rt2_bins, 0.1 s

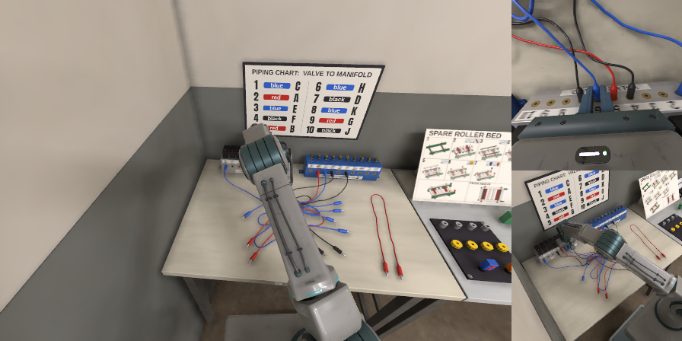R 748 114 52, 18 -2 -98, 10 99 0, 12. Base. Camera 5 148 706, 75 -2 -66, -2 -100 0

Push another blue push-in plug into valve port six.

0 128 128 128 128 128 128 255 128 128 128
